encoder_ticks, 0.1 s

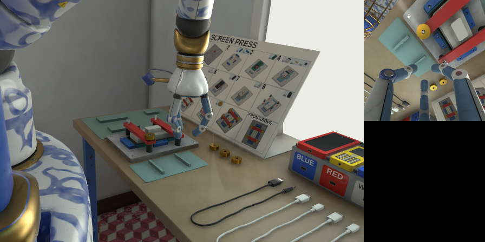R joints -61 -54 -112 116 -62 58 36, 219 -377 74, 1 0 -100, 59 -81 0, 35, tips 0 -25 147, 22 13 146, -22 13 146. Torso joints 526. Base. Camera -441 -117 359, 88 -33 -35, -33 -94 6
1350,1435,779,3372,1346,2707,2461,35,0,-25,147,22,13,146,-22,13,146,526,0,0,2048

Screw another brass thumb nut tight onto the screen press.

1364,1372,788,3312,1301,2754,2165,35,0,-25,147,23,12,147,-21,14,147,526,0,0,2048
